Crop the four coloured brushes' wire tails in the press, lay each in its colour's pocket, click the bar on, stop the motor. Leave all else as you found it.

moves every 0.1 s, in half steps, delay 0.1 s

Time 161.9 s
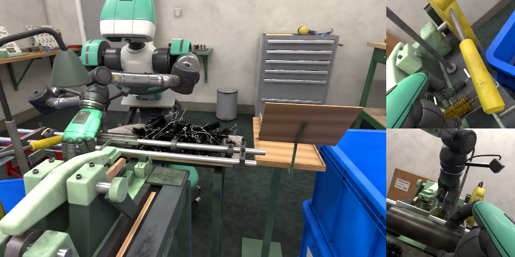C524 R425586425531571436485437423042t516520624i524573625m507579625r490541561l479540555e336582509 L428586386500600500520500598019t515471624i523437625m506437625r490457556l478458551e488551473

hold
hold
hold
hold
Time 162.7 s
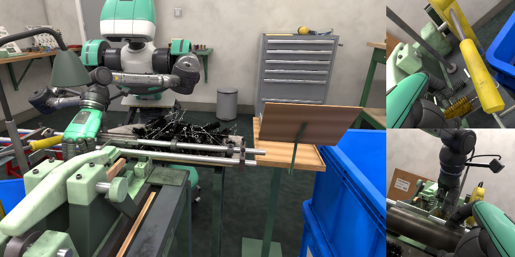C524 R425586425531571436485437423042t516520624i524573625m507579625r490541561l479540555e336582509 L428586386500600500520500598020t515473625i523437625m506437625r490457556l478458551e489551473

Lt500501500i500497500m500498500
Lt500502500i500496500m500497500
Lt500503499i500495500m500496500
Li500494501m500495501
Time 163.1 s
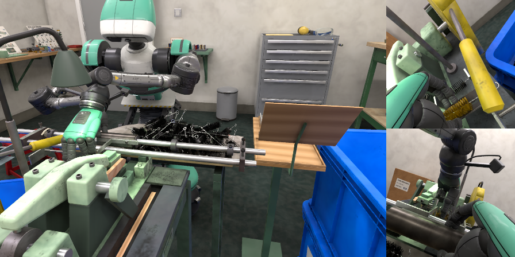C524 R425586425531571436485437423042t516520624i524573625m507580625r490541561l479540555e336582509 L428586386500600500520500598023t515474625i523436625m506436625r490457556l478458551e489551473

Lt500501500i500498501m500495501
Lm500495501
Lm500494501
hold
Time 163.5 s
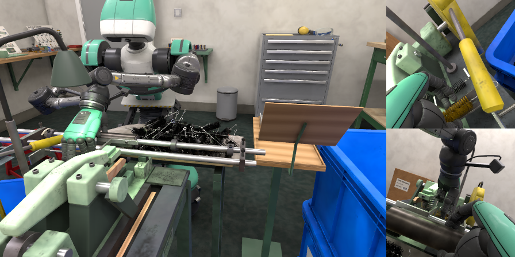C524 R425586425531571436485437423042t516520624i524573625m507579625r490541561l479540555e336582509 L428586386500600500520500598029t514476624i523431626m506434624r490457556l478458551e488551473

L500498500m500499501r500500503l500500502
L501484503t501499500m500501500r500501504l501502505
L503470507i500499500r500502507l501503506
L507456509r500501504l500502503
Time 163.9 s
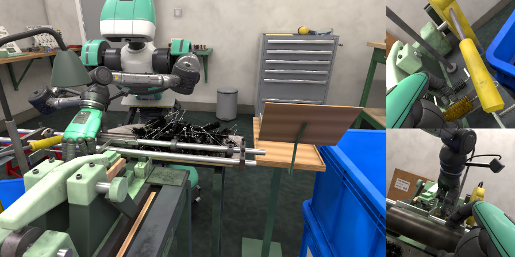C524 R425586425531571436485437423042t516520624i524573625m507579625r490541561l479540555e336582509 L428584387500600500520500598030t515476625i523432626m506430626r490458559l478459554e489550473

R502506497 L508452510500498500500r500500503l500500502
R516506493 L508458507r500500502l500500502
R526506492 L506472506
R527506490 L503486502r500500502
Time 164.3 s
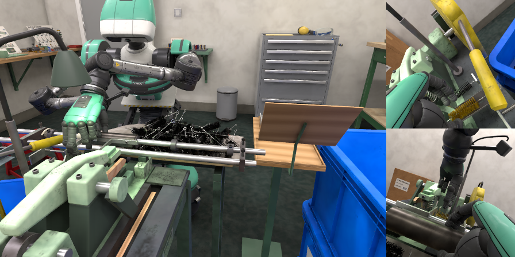C524 R427585425531571436485438423042t515520624i524573625m507579625r490541561l479540555e339582507 L429575389500600500520500598030t515475624i523431626m506430625r490458563l478460558e491547473

R521506492 Lr500501501l501500501
R517506494 Lr500501501
R516506493 Lr500501501
R516506493 Ll500501501
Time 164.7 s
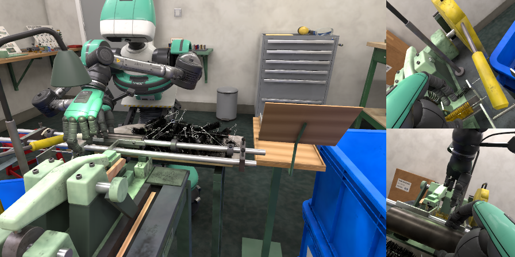C524 R431586424531571436485438423042t515520624i524573625m507579625r490541561l479540555e342583505 L430574389500600500520500598030t515475624i523431626m506430625r490459565l479460559e491546473

R516506493
R516506493
R513506494
R508506495
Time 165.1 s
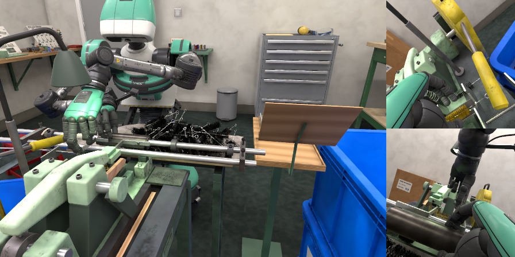C524 R434585423531571436485438423042t515520624i524573625m507579624r490541561l479540555e345584504 L430574389500600500520500598030t515475624i523431626m506430625r490460566l479461560e491546473

hold
hold
hold
hold
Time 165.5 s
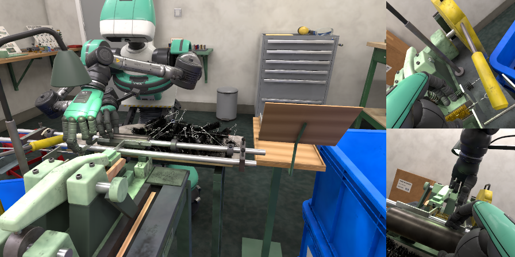C524 R435585423531571436484438423042t515519624i523573625m506579624r490541561l479540555e346584503 L430574389500600500520500598030t515475624i523431626m506430625r490460566l479461560e491546473

hold
hold
R499506497
R487506499e485492505
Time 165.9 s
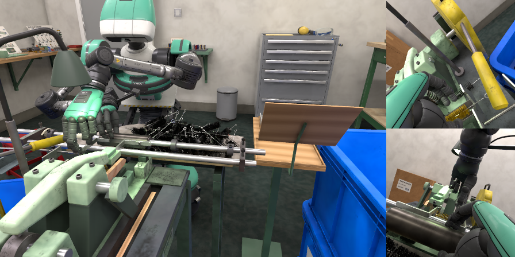C524 R435585423531571436484438423042t515519624i523573625m506579624r490541561l479540555e346584503 L430574389500600500520500598030t515475624i523431626m506430625r490460566l479461560e491546473

R473506502e472490511
R462506505
R459506506
R460506504
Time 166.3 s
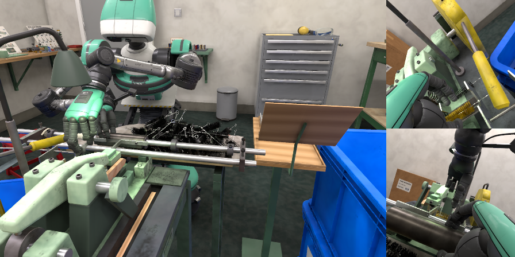C524 R430586424531571436485438423042t516520624i524573625m507579625r490541561l479540555e340583506 L430574389500600500520500598030t515475624i523431626m506430625r490460566l479461560e491546473

R467506504
R481506500
R492506498
hold
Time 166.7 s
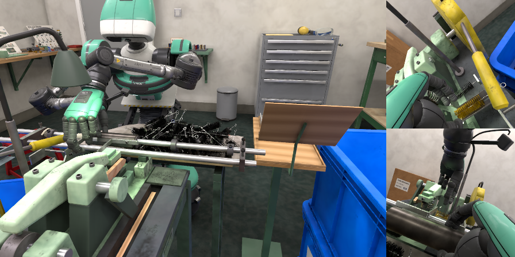C524 R425586425531571436485437423042t516520624i524573625m507579625r490541561l479540555e336582509 L430574389500600500520500598030t515475624i523431626m506430625r490460566l479461560e491546473

hold
hold
hold
hold
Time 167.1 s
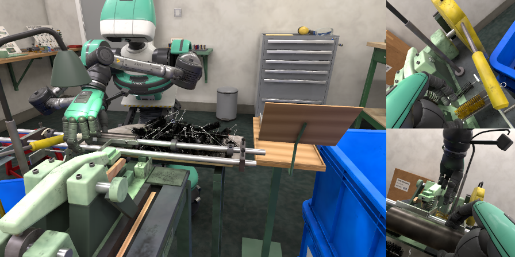C524 R425586425531571436485437423042t516520624i524573625m507579625r490541561l479540555e336582509 L430574389500600500520500598030t515475624i523431626m506430625r490460566l479461560e491546473

hold
hold
hold
hold
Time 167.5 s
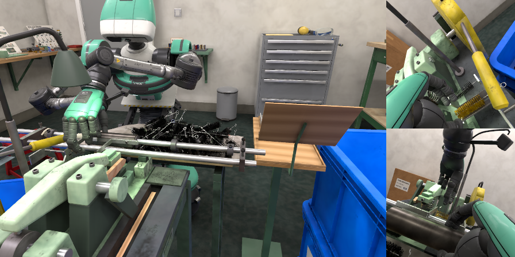C524 R425586425531571436485437423042t516520624i524573625m507579625r490541561l479540555e336582509 L430574389500600500520500598030t515475624i523431626m506430625r490460566l479461560e491546473

hold
hold
hold
hold
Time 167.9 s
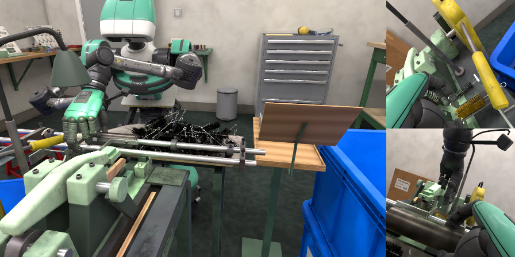C524 R425586425531571436485437423042t516520624i524573625m507579625r490541561l479540555e336582509 L430574389500600500520500598030t515475624i523431626m506430625r490460566l479461560e491546473

hold
hold
hold
hold
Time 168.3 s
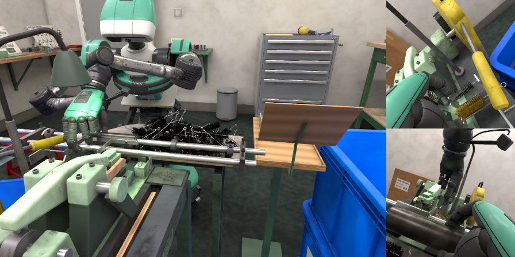C524 R425586425531571436485437423042t516520624i524573625m507579625r490541561l479540555e336582509 L430574389500600500520500598030t515475624i523431626m506430625r490460566l479461560e491546473

hold
hold
hold
hold
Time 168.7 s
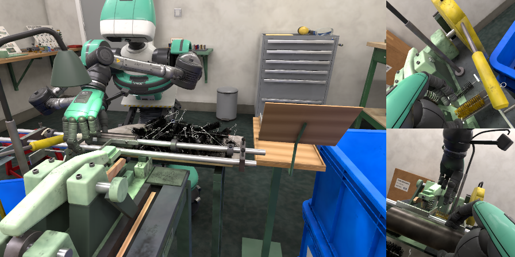C524 R425586425531571436485437423042t516520624i524573625m507579625r490541561l479540555e336582509 L430574389500600500520500598030t515475624i523431626m506430625r490460566l479461560e491546473

hold
hold
hold
hold
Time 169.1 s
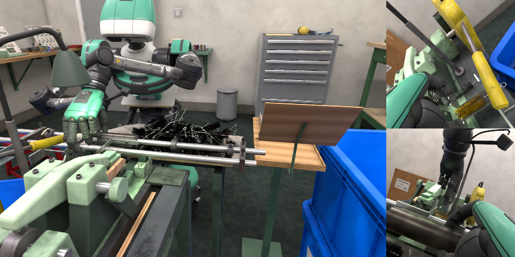C524 R425586425531571436485437423042t516520624i524573625m507579625r490541561l479540555e336582509 L430574389500600500520500598030t515475624i523431626m506430625r490460566l479461560e491546473

hold
hold
hold
hold
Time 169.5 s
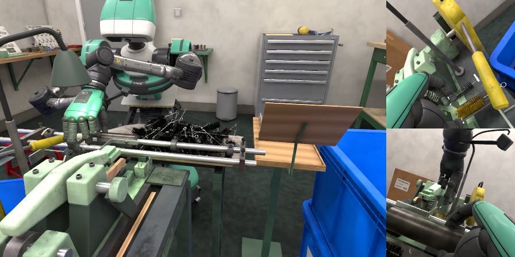C524 R425586425531571436485437423042t516520624i524573625m507579625r490541561l479540555e336582509 L430574389500600500520500598030t515475624i523431626m506430625r490460566l479461560e491546473

L491520492i500501500m500501500
L482538487
L482546487502500501500
L487542490e488510500
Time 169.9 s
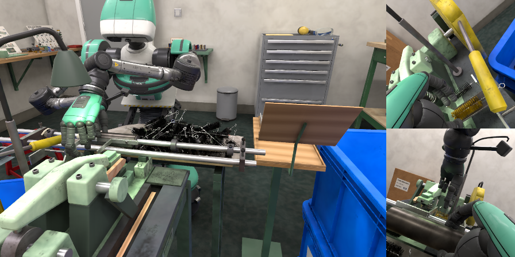C524 R425586425531571436485437423042t516520624i524573625m507579625r490541561l479540555e336582509 L428578388500600500520500598029t515475624i523432626m506431625r490460566l479461560e489548473

L494540494
L497532498
L500520500
hold
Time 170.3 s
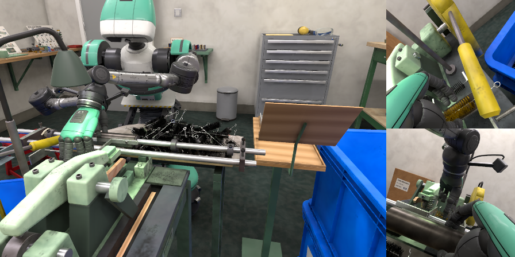C524 R425586425531571436485437423042t516520624i524573625m507579625r490541561l479540555e336582509 L426586386500600501520499598029t515475624i523432626m506431625r490460566l479461560e487550473

hold
hold
hold
hold
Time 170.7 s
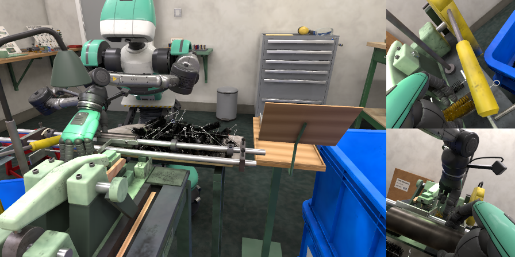C524 R425586425531571436485437423042t516520624i524573625m507579625r490541561l479540555e336582509 L426586386500600500520500598029t515475624i523432626m506431625r490460566l479461560e487551473

Li501500499
hold
Lt500495500i500501500m500505500
Li500499500
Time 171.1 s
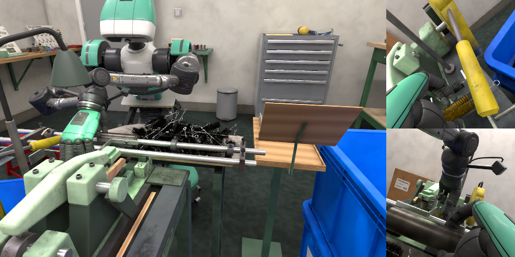C524 R425586425531571436485437423042t516520624i524573625m507579625r490541561l479540555e336582509 L426586386500600500519500598029t515475624i524432625m506431625r490460566l479461560e487551473

Lt500495500m501500500
Lt500499500i500501500m500502499
Lt500495499i499503500m500504499l500499499
Lt500494498i499504499m500506498r500500497l501499498
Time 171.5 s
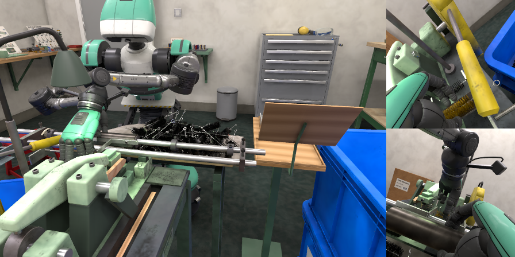C524 R425586425531571436485437423042t516520624i524573625m507579625r490541561l479540555e336582509 L426586386500600500520500598025t515472625i524431625m506432626r490460566l479461560e487551473

L499496497499500497500t500493498i499504499l501500497
L501480498498500492500r500500497l501500497
L501464498496500484500t500494499i500503500m499506498r500500497
L498458499493500473500t501493498i500504500r500500497l500500498
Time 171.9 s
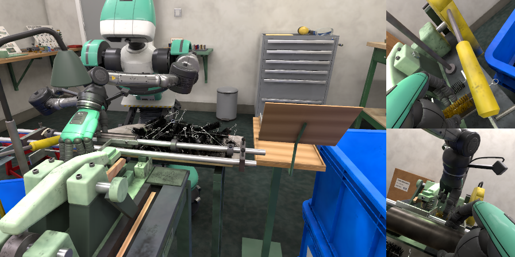C524 R425586425531571436485437423042t516520624i524573625m507579625r490541561l479540555e336582509 L427585386502600500519500598020t515469624i523434625m507434625r490460563l479461557e486550473

L501462498492500467500t501491498r500500497l500500498
L505462499493500465500t501489497i500505499m500505499r500500497l500500498
L524456498493500465500l500499498
L551446500494500471500
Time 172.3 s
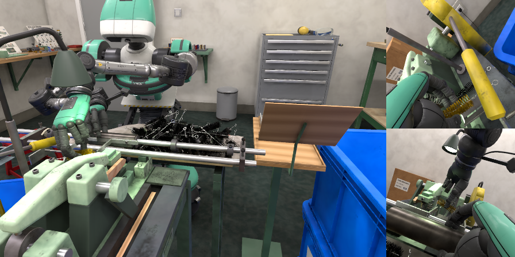C524 R425586425531571436485437423042t516520624i524573625m507579625r490541561l479540555e336582509 L429575386527596495520500598019t515468624i524434625m506435625r490460559l479461554e478541474

L574446512497500482500m500506498r500499498l500499498
L586458540e609486497
L586470563501500503500e630494505
L584476573502500508500r499499499l500499499e628502516
